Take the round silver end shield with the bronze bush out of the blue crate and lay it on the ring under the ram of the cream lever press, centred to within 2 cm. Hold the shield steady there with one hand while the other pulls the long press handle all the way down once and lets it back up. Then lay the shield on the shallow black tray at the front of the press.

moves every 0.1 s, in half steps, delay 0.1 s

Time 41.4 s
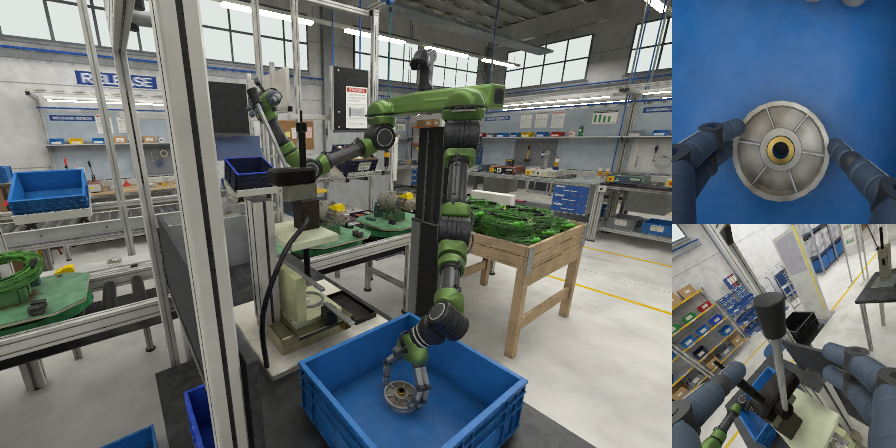C516 R439471545495528404409539516070t500456645i512543647m488543647e471534617 L542660425470592474438502578077t500548645i512457646m488449647e598578502

R508448488 L511382507497500503500
L512364508495500504500
L512354508
L509354513495500504500
L499362530495502504500
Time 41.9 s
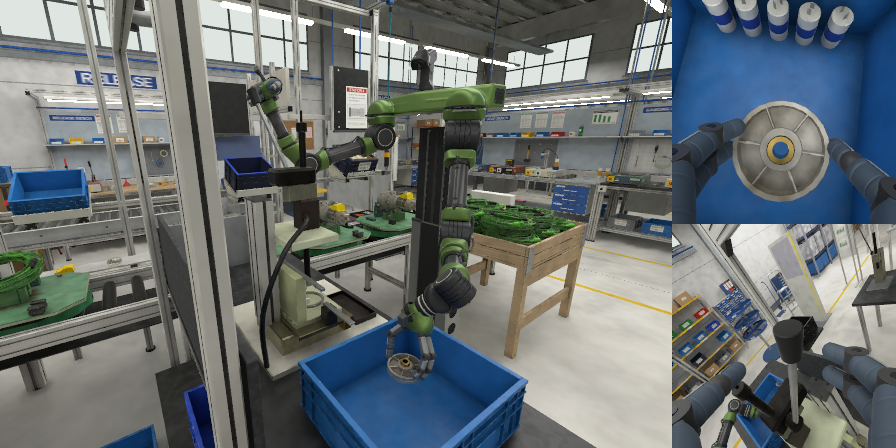C516 R439465543492528404411541519070t500456645i512543647m488543647e470530616 L544635426468591472438503578077t500547645i512457646m488449647e602583509

L487380556495504507500
L470414588494506508500
L458452614494506508500
L447482629492506509500
L444498635492506509500
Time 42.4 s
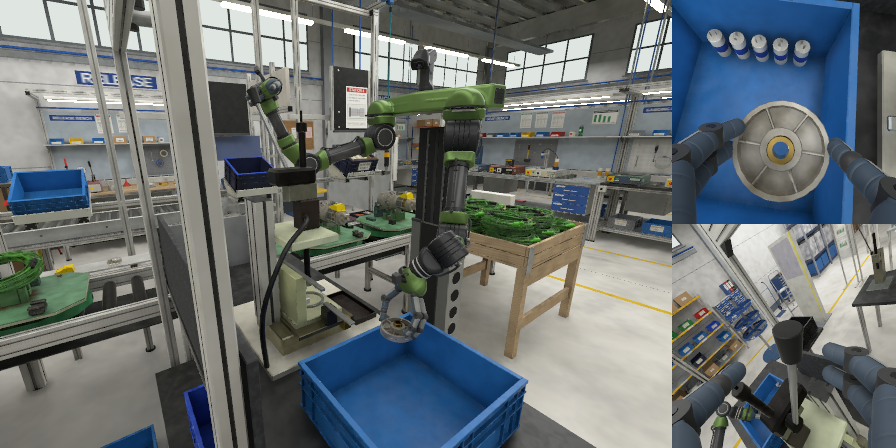C516 R439465543492528404411541519070t500456645i512543647m488543647e470530616 L538619441464588469440503580077t500547645i512457646m488449647e603590522

L442506636492508509500
L444508637493508511500
L444508637493508511500
L442508636493508511500
L442508636495508510500
